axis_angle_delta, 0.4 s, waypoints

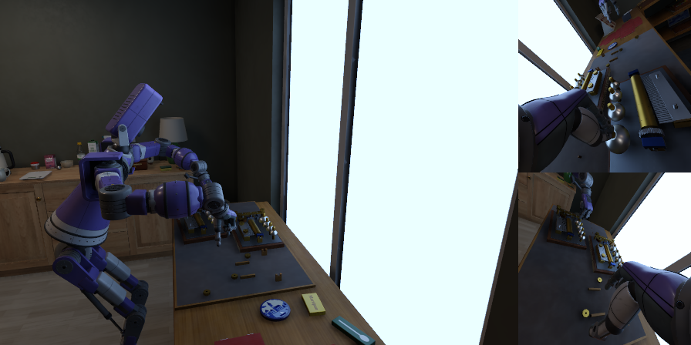R 469 -430 206, 0 0 -100, 54 84 0, 47, tips 15 4 124, 15 89 126, 7 43 74, -10 40 66. L 480 152 110, 1 0 -100, -49 87 -1, 0, tips 15 -40 124, 24 -47 125, 6 -48 124, -10 -41 60. Base. Camera 317 -1503 748, 25 93 -27, 97 -26 0

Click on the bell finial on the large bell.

right position: 0.2 0.0 0.0; rotation: -0.05 0.99 -0.10 0.1; gripper: 4.7; thumb: 0.0 0.1 0.0; index: 0.0 0.0 0.0; middle: 0.0 0.0 0.0; ring: 0.0 0.0 0.0
left position: 0.0 -1.5 2.0; rotation: 0.24 0.96 -0.13 0.7; thumb: 0.1 -0.8 -0.2; index: -0.1 0.0 -0.1; middle: 0.0 0.1 0.0; ring: 0.0 0.0 0.1
base: 0.0 0.0 0.0
